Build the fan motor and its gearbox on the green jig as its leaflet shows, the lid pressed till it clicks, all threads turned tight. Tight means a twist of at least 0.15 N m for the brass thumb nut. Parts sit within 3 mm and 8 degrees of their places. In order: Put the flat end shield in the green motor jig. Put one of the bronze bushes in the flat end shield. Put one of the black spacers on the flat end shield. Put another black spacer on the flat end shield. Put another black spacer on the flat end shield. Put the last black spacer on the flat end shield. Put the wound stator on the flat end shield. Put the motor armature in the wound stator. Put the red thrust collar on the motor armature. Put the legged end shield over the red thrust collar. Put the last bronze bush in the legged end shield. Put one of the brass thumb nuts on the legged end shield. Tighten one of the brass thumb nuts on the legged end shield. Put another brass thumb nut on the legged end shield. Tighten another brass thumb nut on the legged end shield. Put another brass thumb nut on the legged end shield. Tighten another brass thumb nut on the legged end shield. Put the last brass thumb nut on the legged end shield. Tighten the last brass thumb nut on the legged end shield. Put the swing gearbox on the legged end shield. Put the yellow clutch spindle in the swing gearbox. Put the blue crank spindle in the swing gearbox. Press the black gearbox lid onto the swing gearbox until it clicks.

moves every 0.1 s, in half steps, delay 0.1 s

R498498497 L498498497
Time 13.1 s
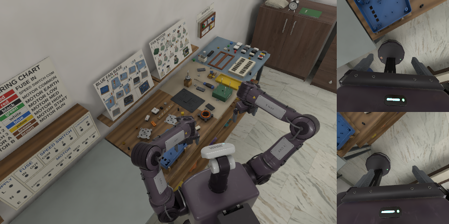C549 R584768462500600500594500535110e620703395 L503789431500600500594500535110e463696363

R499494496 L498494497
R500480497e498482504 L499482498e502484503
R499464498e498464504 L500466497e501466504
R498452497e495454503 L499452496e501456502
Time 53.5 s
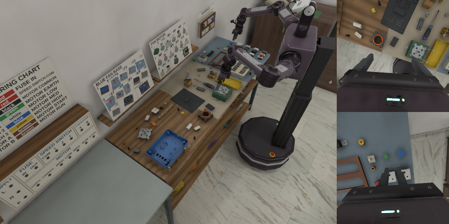C549 R634841765488599512569500573022e700743719 L566793560481598508539500592110e615720491

R464500442489492488500
R457502432488490486500
R461506435490490485500
R472516451492492489500
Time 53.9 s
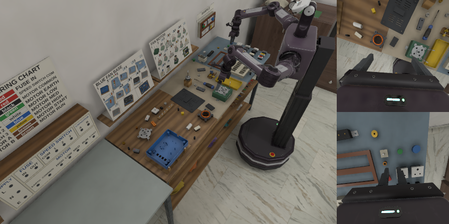C549 R625842753497600503563500577022e688744717 L565794560481598508539500592110e615720491

R486526470495494493500
R495526486
R499520496
R502510499498500501500
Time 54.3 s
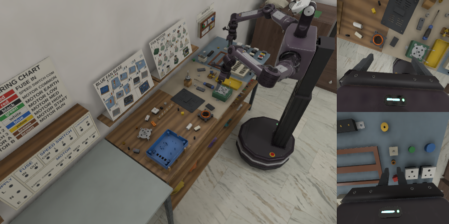C549 R622847749500600501561499579022e682747715 L566793560481598508539500592110e615720491

hold
R502498499500500500500
hold
R504500499
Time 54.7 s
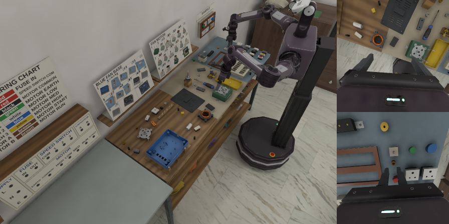C549 R622848749500600500561500579022e682747715 L566794560481598508539500592110e615720491

R504512499
R504524499
R504534499e481516491
R503538500
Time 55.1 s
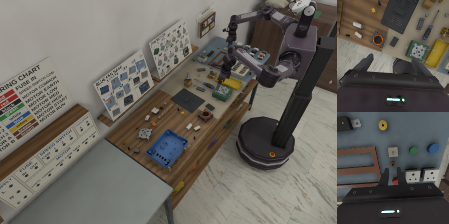C549 R623853749500600500561500579022e680749714 L566794560481598508539500592110e615720491

R502532499
R502522496
R502508499
hold
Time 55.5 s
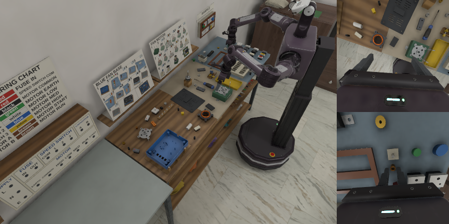C549 R623859749500600500561500579022e679752713 L565794560481598508539500592110e615720491

hold
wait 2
R503498498502500499478
hold
R500498497500500500500
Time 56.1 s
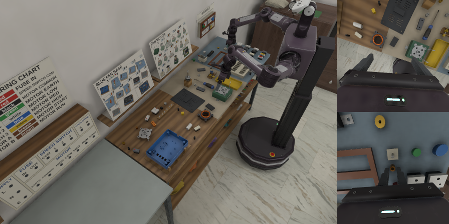C549 R623859749500600500561499579022e679752713 L566794560481598508539500592110e615720491

R502498499
hold
hold
R503492498
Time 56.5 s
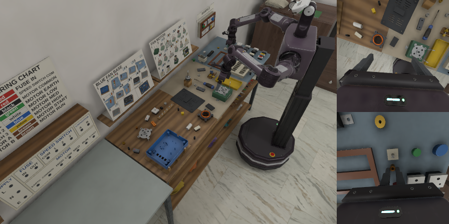C549 R623859749500600500561500579015e678752713 L566794560481598508539500592110e615720491

R503478498
R501462487500498500500
R498448467500494500500
R497448443500486500500
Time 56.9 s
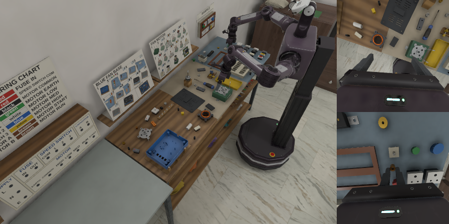C549 R622851746500600500560500580015e682748715 L565794560481598508539500592110e615720491

R494458423500476500500e517468507
R494470411500468500500
R492474410499464498500
R492474413499464498500
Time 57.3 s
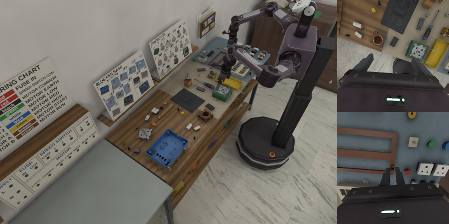C549 R620844728500600501540499592015e687742716 L566793560481598508539500592110e615720491

R492472413500464500500
R492472413498466501500e489484495
R494476416498468501500e485482493
R494478423500472500500
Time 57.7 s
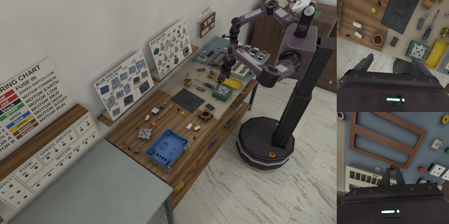C549 R618839712500600501518500598015e686739716 L565793560481598508539500592110e615720491

R495480435499480498500
R496482449499490498500
R499490464500496500500
R501494480
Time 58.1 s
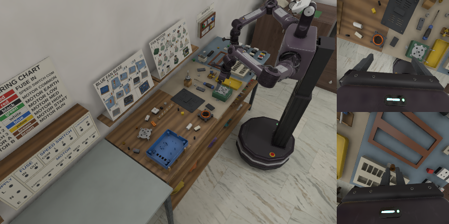C549 R616835699500600501505499600015e683737715 L565794560481598508539500592110e615720491

hold
hold
hold
hold
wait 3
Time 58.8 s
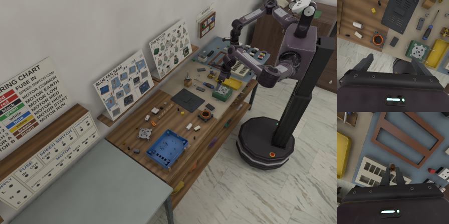C549 R616835697500600501505499600015e683737714 L565794560481598508539500592110e615720491

B500502499
B500506496
B500513493
B500520490
B501526486
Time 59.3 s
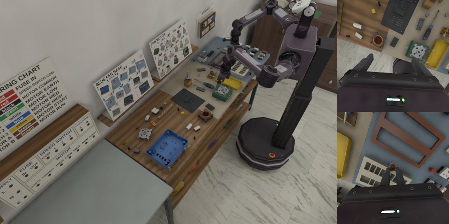C549 R617835696500600500507500600015e683737710 L564793559481598508541500591110e611720488

B501532482
B501538479
B501544476
B502549474
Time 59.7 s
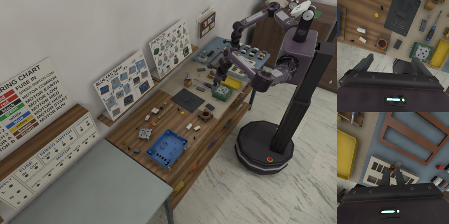C549 R617835687500600500512500599015e684737696 L556793553482598509546500589110e598720479

B502553472
B502556470
B502559467
B502562466
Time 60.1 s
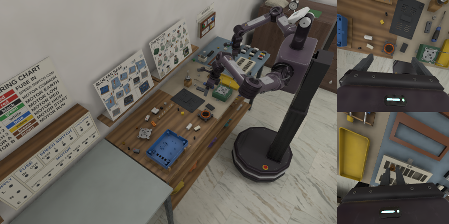C549 R615835672500600501521499598015e683737676 L543794545483598511554500584110e578720467

B502564465
B503565465
B503565464
B503566464
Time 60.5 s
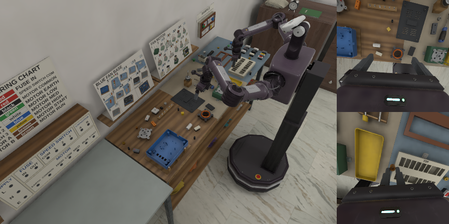C549 R613835656500600501532499595015e680737652 L527793537484598513562500578110e553720456

B502565465
B502562466
B502559468
B502557469
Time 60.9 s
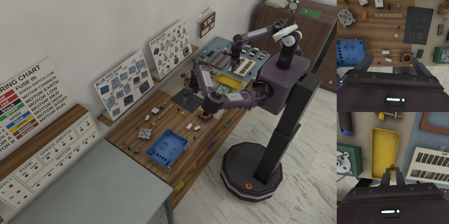C549 R608835640500600501542499591015e675737629 L510794531486598514570500571110e528720447

B502554471
B502549473
B502544476
B501539479
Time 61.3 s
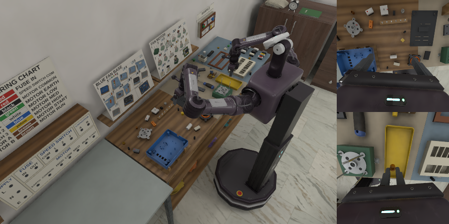C549 R603835627500600501549499587015e669737611 L495794527487598516576500565110e507720443

B501533482
B500527485
B500521488
B500514492
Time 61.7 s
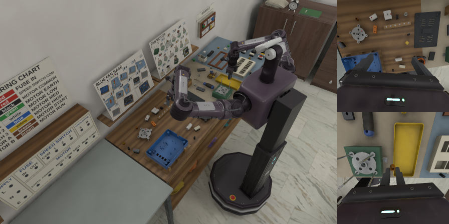C549 R599835620500600501554499584015e665737601 L487794526488598516580500561110e495720441

B500507496
hold
hold
hold
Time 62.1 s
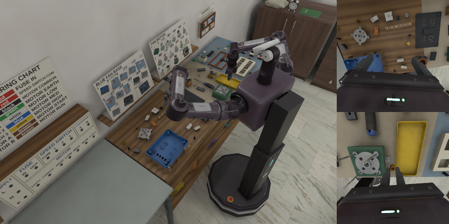C549 R598835619500600501555499584015e665737600 L485794525488598516580500560110e494720441

hold
hold
R494494487500496500500
R488490479500492500500
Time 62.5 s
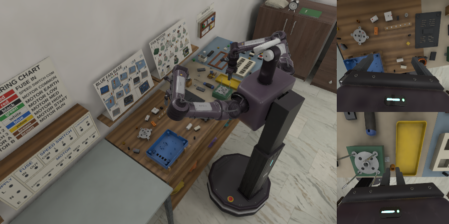C549 R599835619500600501555499584015e664737600 L486794526488598516580500560110e494720441

R484486474500484500500
R482486471500476500500
R480486468500470500500
R480484468500466500500
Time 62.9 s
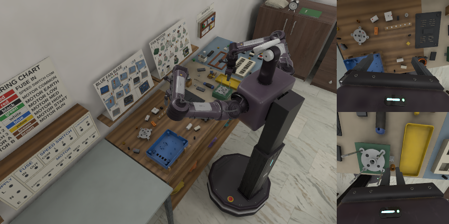C549 R595832613500600501542499591015e662735600 L486794526488598516580500560110e494720441

R480484468500464500500
R480486468498464501500
R480490468498464501500e474484499
R480494468500466500500e470486499
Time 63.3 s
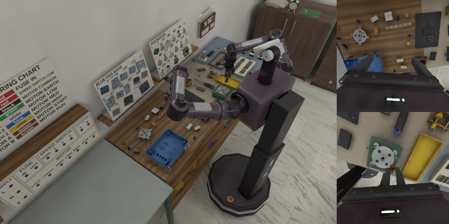C549 R589829606500600500516500599015e658733600 L486794525488598516580500560110e494720441

R482502471500468500500
R485516476500472500500
R491528484500478500500
R497534492500486500500
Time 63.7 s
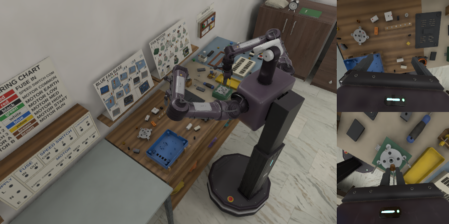C549 R586831601500600500495500600015e654732600 L485794525488598516580500560110e494720441

R500530497500492503500
R503522498
R503512498500500500500
hold
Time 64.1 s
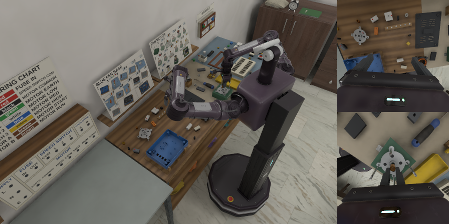C549 R585838600500600500487500599015e652736601 L486794526488598516580500560110e494720441

hold
hold
hold
hold
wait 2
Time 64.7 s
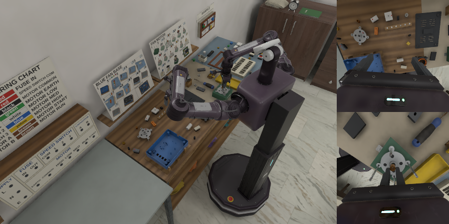C549 R585838600500600500488500599015e652736601 L486794525488598516580500560110e494720441

hold
R503500500500500497500
R504506499501500494500
R504510499501500492500
R503510500501500492500
R504510499501500492500
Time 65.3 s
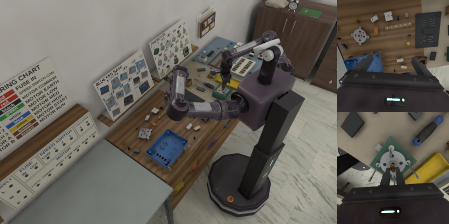C549 R585839600505600500488500599015e647736601 L486794526488598516580500560110e494720441

R504510499502500489500
R504510499502500489500
R504508499501500492500
R504506499
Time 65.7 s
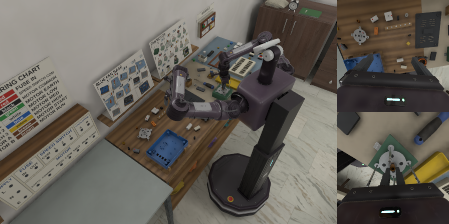C549 R586842600512599501488500599015e641737600 L485794525488598516580500560110e494720441

R503504500
R502504499500500500500
hold
R502502499
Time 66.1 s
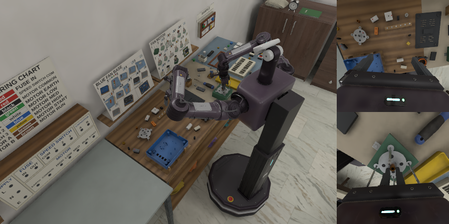C549 R585843601514599502488500599015e641738600 L486794525488598516580500560110e494720441

hold
R499502498
hold
R499500498
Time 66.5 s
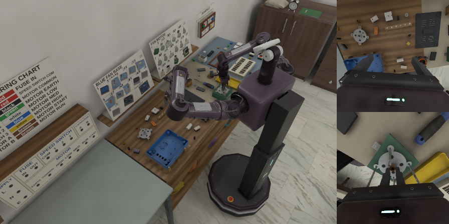C549 R585843601514599501488500599015e640738600 L485794526488598516580500560110e494720441

R502502499
R504502499500500507500
R504502499499500516500
R504502499497500520500
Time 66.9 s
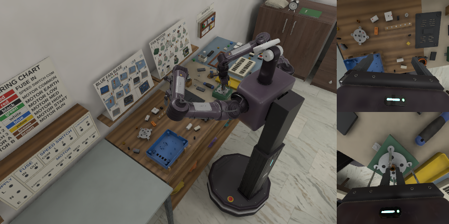C549 R585844600510599501488500599015e644738601 L485794525488598516580500560110e494720441

R504502499497500517500
R504502499498500511500
R503502500
hold
